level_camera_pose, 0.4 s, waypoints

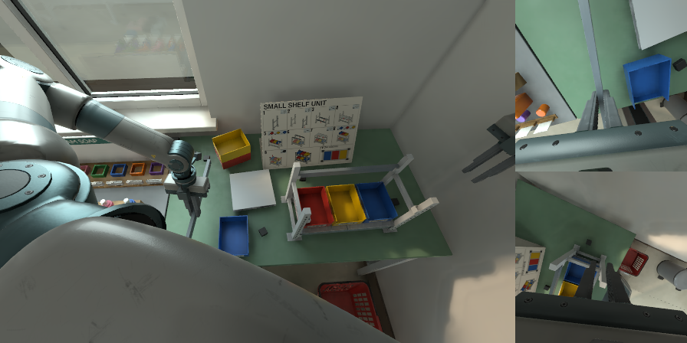R 595 518 313, 0 100 0, 31 0 -95, 22. L -223 741 288, -3 97 -25, 99 0 -11, 12. Base. Head 27 58. Camera 865, 0 85 53, 100 0 0
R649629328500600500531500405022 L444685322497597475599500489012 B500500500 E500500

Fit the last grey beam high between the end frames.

L473655319490597476591500459000
